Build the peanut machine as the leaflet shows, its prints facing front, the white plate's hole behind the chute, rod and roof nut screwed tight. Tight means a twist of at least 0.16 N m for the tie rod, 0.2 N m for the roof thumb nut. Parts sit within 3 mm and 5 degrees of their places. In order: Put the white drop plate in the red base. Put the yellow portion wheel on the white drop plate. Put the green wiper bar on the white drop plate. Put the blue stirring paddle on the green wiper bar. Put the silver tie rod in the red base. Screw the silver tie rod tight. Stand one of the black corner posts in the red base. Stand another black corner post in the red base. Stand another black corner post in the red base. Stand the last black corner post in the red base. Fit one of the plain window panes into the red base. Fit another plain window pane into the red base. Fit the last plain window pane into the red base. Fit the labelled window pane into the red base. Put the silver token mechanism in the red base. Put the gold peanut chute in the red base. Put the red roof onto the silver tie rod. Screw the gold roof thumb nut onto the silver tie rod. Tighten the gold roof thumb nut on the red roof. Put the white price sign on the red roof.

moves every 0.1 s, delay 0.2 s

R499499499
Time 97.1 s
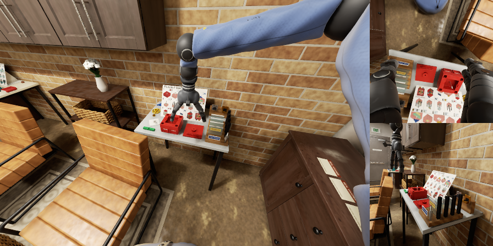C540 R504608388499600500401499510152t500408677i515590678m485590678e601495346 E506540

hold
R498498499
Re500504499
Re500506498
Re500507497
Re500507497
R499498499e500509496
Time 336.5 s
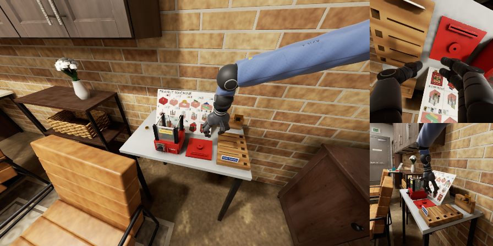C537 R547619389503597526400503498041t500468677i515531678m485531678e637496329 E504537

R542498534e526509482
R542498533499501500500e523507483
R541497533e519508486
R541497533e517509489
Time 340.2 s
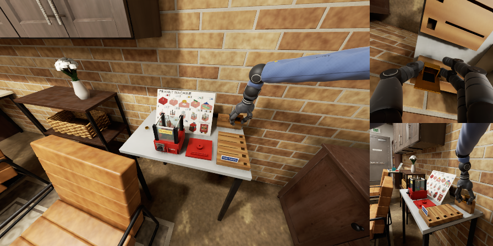C537 R593628424503597523400503499037t500473679i515536678m485529679e649508324 E504537

Rt500513498m500490498
hold
Rt500512497m500489497
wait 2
R498501500e509508495
R499498500e512512494
R500490500e512511493
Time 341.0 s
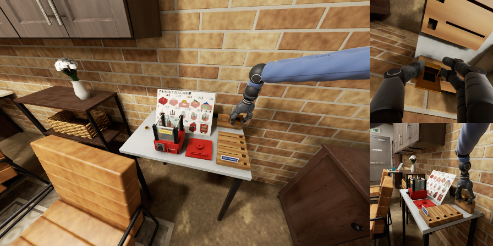C537 R593628424503597523400503499036t500474680i515536678m485529680e650509324 E504537

R499480500
R497475499
R492475496
R481485487
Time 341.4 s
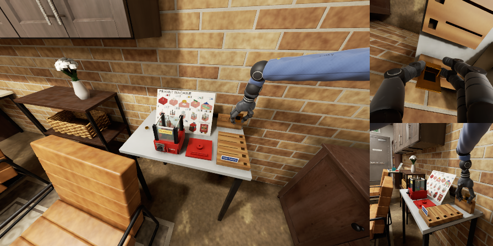C537 R593622424503597523400503499035t500475680i515536678m485530680e651509322 E504537

R470494479
R462499474e501496497
R458501471500500500500e499496499
R455501470e497498502
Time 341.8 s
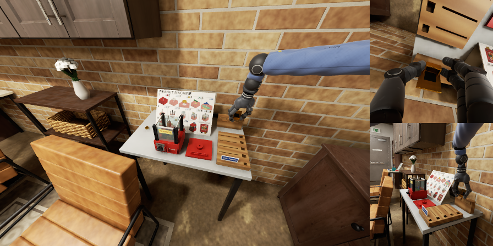C537 R583617418503597523400503499035t500476679i515536678m485531680e649506322 E504537

R455501470500500501500e493491502
R456501470e490488503
R455501470e490491505
R455501470e489494507
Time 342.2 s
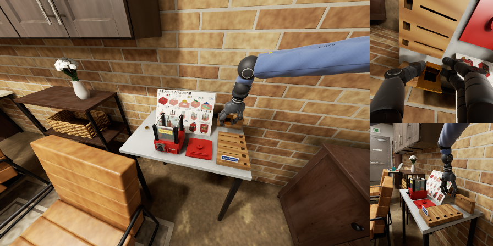C537 R564617404502597524400503500035t500476679i515536678m485531680e643501326 E504537

R456501469e487496509
R456501469e485496510
R455501470500499501500e482495510
R456501470e481494510
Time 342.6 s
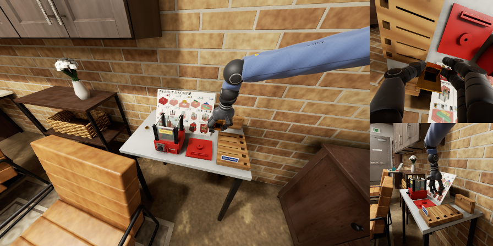C537 R543618388502597524400502500035t500476679i515536678m485531680e633497332 E504537

R456501470e477494512
R455501471e473495514
R454502472e470495514
R454503473e467495514
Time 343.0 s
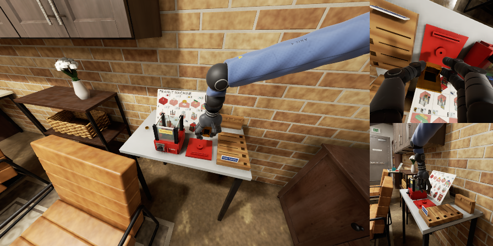C537 R524618375502597525400502499035t500476679i515536678m485531680e618494340 E504537

R453503475500499501500e465495513
R452504478
R451507482
R451509489
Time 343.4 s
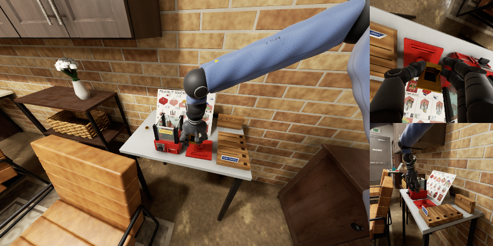C537 R503620363501597525400501498035t500476679i515536678m485531680e597491348 E504537

R453512496e459506513
R459513503501500501500
R468513508
R483513511
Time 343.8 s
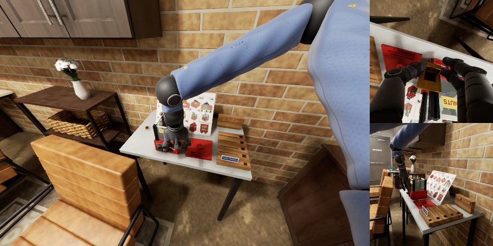C537 R485624360501597525400501498035t500476679i515536678m485531680e575493354 E504537

R495513511
R500508507
hold
hold
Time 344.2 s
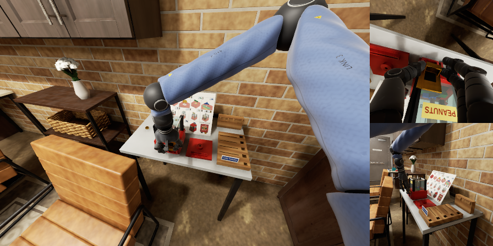C537 R479629364500597525400501498035t500476679i515536678m485531680e572498357 E504537

hold
hold
hold
hold
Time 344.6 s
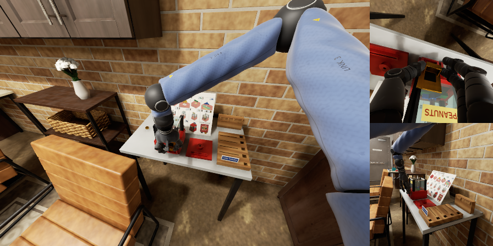C537 R479629364500597525400500498035t500476679i515536678m485531680e572498357 E504537

hold
R500501501
hold
R499501501
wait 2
R500501502500499499500
